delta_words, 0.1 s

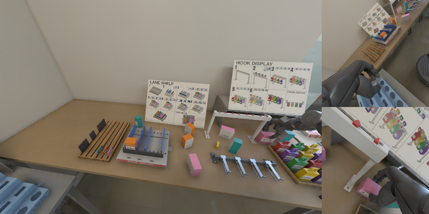R 636 467 431, -1 100 0, 14 0 99, 30, tips 15 24 124, 23 69 125, 6 69 125, -10 42 56, -22 41 51. L -468 322 57, 0 100 0, -46 0 -89, 16, tips 14 -31 124, 24 -62 125, 6 -62 125, -10 -40 66, -22 -39 60. Base. Head -18 31. Camera 530, 1 55 83, 100 -2 0

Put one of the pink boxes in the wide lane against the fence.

R up 15 close 15t501512497i499493498m500494498r500502499l501499500 L right 0 open 1t500500500m500500500r500500499l500500500 B500500500
